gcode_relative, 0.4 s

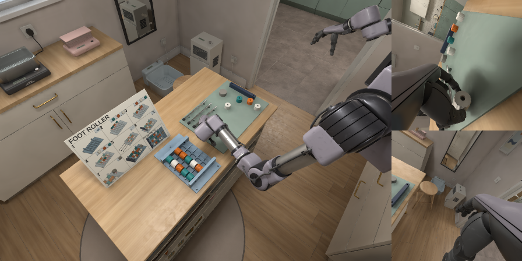R 487 -386 1201, 0 0 -100, 100 0 0, 96, tips 15 -12 123, 26 105 124, 5 106 125, -16 106 122, -40 102 103. L 544 298 889, 46 15 -88, -42 90 -7, 17, tips 13 -24 124, 22 -68 125, 5 -45 63, -12 -42 56, -28 -40 51. Base. Camera -32 679 1837, 50 -29 -81, -50 -86 0

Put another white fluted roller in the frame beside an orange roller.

T2 G91 G1 X-1.5 Y-0.3 Z-4.3 A-6.0 B17.9 C-0.9 S2.4
T2 M100 (thumb) 2.4 0.6 0.0
T2 M100 (ring) -0.2 -1.8 -1.5
T2 M100 (little) -0.2 -0.9 0.1
